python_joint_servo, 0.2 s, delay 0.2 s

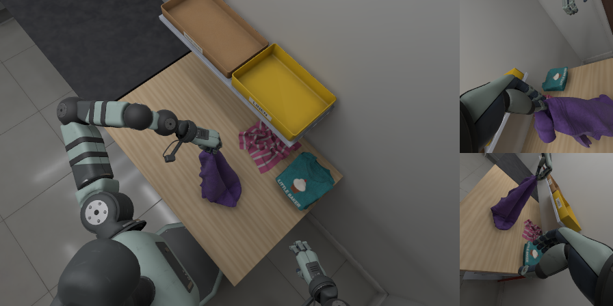R joints 93 73 117 125 70 -23 -89, 398 -206 1151, 3 8 -100, 45 89 9, 50, tips 13 8 105, 18 71 105, 3 71 105, -10 71 102. L joints 102 80 108 135 63 -8 -63, 410 205 1165, 12 -17 -98, -76 62 -20, 0, tips 13 -31 106, 18 -43 106, 4 -41 106, -10 -39 102. Torso joints 819. Base. Camera 242 -19 1963, 24 22 -95, 78 -62 6
right.servo_j([1.624, 1.283, 2.046, 2.185, 1.228, -0.405, -1.547])
right.gripper.move(0.050)
right.move_thumb(0.013, 0.008, 0.105)
right.move_index(0.018, 0.071, 0.105)
right.move_middle(0.003, 0.071, 0.105)
right.move_ring(-0.010, 0.071, 0.102)
left.servo_j([1.785, 1.390, 1.892, 2.353, 1.091, -0.148, -1.100])
left.gripper.move(0.000)
left.move_thumb(0.013, -0.031, 0.106)
left.move_index(0.018, -0.043, 0.106)
left.move_middle(0.004, -0.041, 0.106)
left.move_ring(-0.010, -0.039, 0.102)
torso.move(0.819)
base.move(0.000, 0.000, 0.000)

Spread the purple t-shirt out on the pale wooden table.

right.servo_j([1.624, 1.282, 2.046, 2.184, 1.229, -0.405, -1.548])
right.gripper.move(0.051)
right.move_ring(-0.010, 0.072, 0.102)
left.servo_j([1.840, 1.512, 1.925, 2.307, 1.075, -0.222, -1.148])
left.move_thumb(0.017, -0.067, 0.086)
left.move_index(0.015, -0.021, 0.095)
left.move_middle(0.004, -0.030, 0.100)
left.move_ring(-0.010, -0.038, 0.102)
